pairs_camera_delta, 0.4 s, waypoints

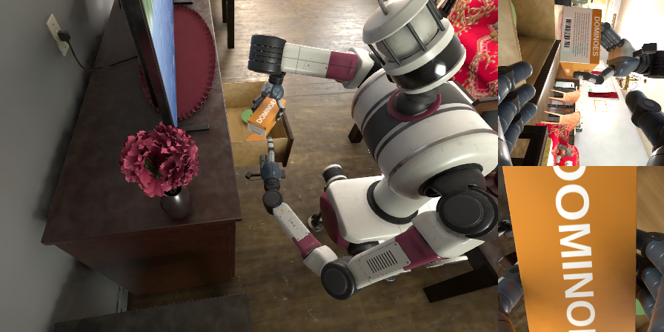R 79 -232 1175, -19 76 62, -88 -42 24, 83, tips 0 -53 145, 23 48 147, 0 47 147, -23 47 147. L 78 -64 1062, -4 -82 57, 4 -57 -82, 89, tips 0 54 145, 23 -54 147, 0 -53 147, -23 -53 147. Camera 1117, 5 -58 -81

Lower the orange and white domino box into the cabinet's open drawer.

R: position x=-35 y=-33 z=+59 rotation rx=+0.0 ry=+1.6 rz=+2.4 grip=-15 thumb thumb_x=+0 thumb_y=+32 thumb_z=-3 index index_x=+0 index_y=-18 index_z=-1 middle middle_x=+0 middle_y=-18 middle_z=-1 ring ring_x=+0 ring_y=-18 ring_z=-1 | L: position x=+24 y=+62 z=-62 rotation rx=+0.6 ry=-4.1 rz=-5.6 grip=+1 thumb thumb_x=+0 thumb_y=+1 thumb_z=+0 index index_x=+0 index_y=+0 index_z=+0 middle middle_x=+0 middle_y=+0 middle_z=+0 ring ring_x=+0 ring_y=+0 ring_z=+0
